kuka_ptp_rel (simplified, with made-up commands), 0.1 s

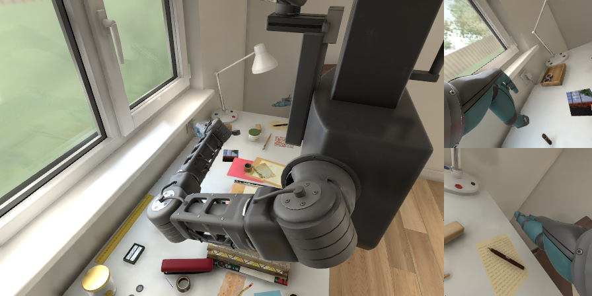R joints 83 116 -118 92 -134 28 -111, 248 -792 806, 4 -4 -100, 53 -84 6, 29, tips 61 101 75, 26 140 101, 5 150 105, -17 137 105. L joints 61 -1 -85 89 13 -55 58, 482 -267 908, 28 -26 -92, -67 63 -38, 40, tips 15 -9 124, 15 -84 125, 6 -43 74, -10 -40 66. Torso joints 398. Base. Camera 69 525 1503, 32 -75 -58, -92 -39 -1

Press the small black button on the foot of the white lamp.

R: GRIP(20.0)
R: SET_thumb({thumb_x -1.2, thumb_y -7.9, thumb_z 5.6})
R: SET_index({index_x -6.1, index_y -19.9, index_z 15.8})
R: SET_middle({middle_x -0.9, middle_y -23.0, middle_z 16.1})
R: SET_ring({ring_x 0.1, ring_y -8.5, ring_z 7.3})
L: GRIP(39.6)
